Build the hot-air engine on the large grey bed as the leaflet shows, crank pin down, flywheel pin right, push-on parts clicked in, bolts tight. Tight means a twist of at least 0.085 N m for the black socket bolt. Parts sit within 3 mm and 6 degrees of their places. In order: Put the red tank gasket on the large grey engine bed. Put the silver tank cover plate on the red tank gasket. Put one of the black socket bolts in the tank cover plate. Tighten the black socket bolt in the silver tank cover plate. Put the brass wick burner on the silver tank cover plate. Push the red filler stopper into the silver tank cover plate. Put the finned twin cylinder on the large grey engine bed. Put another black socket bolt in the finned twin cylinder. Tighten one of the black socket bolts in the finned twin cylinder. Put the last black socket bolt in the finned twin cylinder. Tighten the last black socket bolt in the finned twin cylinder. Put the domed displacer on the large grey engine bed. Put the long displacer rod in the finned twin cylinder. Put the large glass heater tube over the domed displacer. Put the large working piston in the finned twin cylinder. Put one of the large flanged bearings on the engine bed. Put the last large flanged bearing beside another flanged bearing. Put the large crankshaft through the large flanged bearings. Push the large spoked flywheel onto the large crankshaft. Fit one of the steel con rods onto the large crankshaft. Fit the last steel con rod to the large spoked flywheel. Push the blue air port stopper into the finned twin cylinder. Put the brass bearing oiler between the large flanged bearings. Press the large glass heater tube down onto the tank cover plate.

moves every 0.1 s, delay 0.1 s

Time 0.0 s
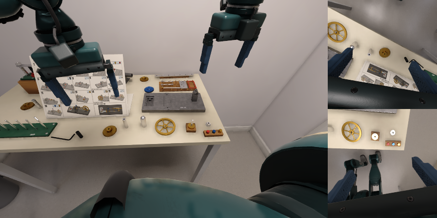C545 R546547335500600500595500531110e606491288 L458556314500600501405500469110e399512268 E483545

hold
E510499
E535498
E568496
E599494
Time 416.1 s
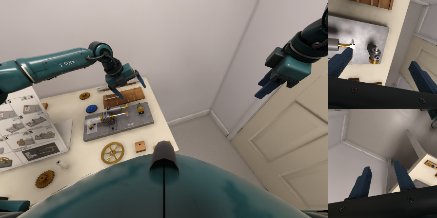C550 R581567322499598518449515415044e633545268 L469604361532594512589466530110e403546297 E500550

R504499499499500499500
hold
hold
hold
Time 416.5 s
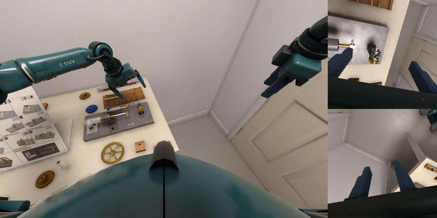C550 R583566321500599517450515415044e634544267 L469604361532594512589466530110e403546297 E500550

B500498503
B500494509
B500489515
B500485521
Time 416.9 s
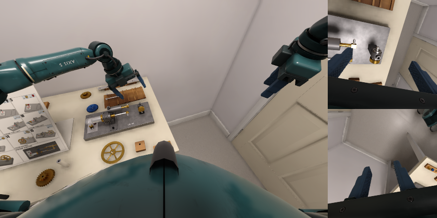C550 R583566321500599517450515415044e634544266 L469604361532594512589466530110e403546298 E500550

B501482526
B501478531
B501474536
B501471541
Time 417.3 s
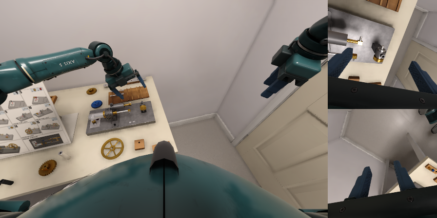C550 R583566321500599517450515415044e633544265 L469604361532594512589466530110e403546299 E500550

R501500500 B501469544
B501467546
B502465549
B502464551
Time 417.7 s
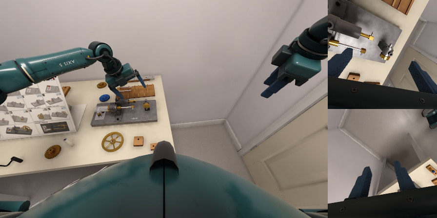C550 R583566321500599517450515415044e633544265 L469604361532594512589466530110e403546299 E500550

B502464552
B502463552
B502464551
L500500500 B501465550
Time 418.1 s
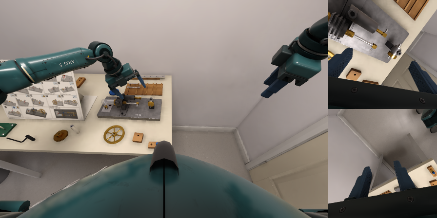C550 R583566322500599517450515415044e633544265 L469604361532594512589466530110e403546299 E500550

B501466548
B501467546
B502470542
B501473538
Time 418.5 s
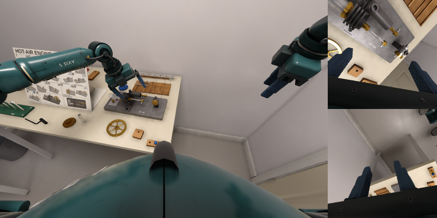C550 R583566322500599517450515415044e633544265 L469604361532594512589466530110e402546299 E500550

B501476534
B501480529
B500483524
B500487518
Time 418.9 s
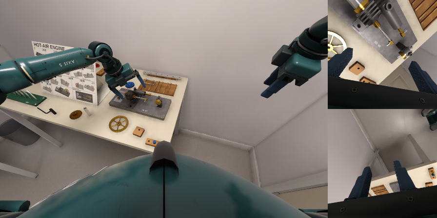C550 R583566322500599517450515415044e633544266 L469604361532594512589466530110e403546298 E500550

B500492512
B500496506
hold
hold
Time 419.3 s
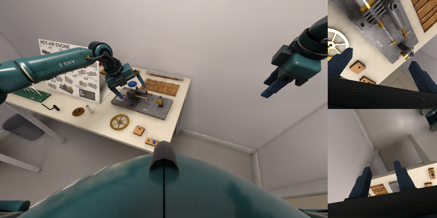C550 R583566321500599517450515415044e634544267 L469604361532594512589466530110e403546297 E500550

L499501499
L495507496498496502500
L489514491495492504500
L482521485493487506500
L477527480492483508500
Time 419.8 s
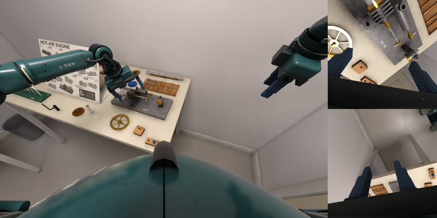C550 R583566321500598517450515415044e634544267 L466607359528595510588470537110e402546297 E500550

L473533476492480510500
L471535475492478512500
L472532477493479511500
L477526480495482509500
